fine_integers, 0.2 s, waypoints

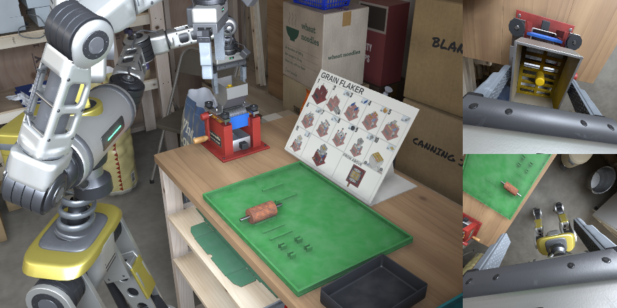R 339 39 506, 0 0 -100, 0 -100 0, 110. L 243 644 224, 0 0 -100, -77 -64 0, 96. Base. Camera 564 -904 817, -18 86 -48, 98 18 -5
33927,3879,50633,-31406,-8,-1,11000,24332,64388,22388,28471,-13275,-2,9565,0,0,0

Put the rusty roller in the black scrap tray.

33926,3871,50630,-31406,-14,2,11000,24335,64188,24788,28475,-13281,6,9565,-1,1,0
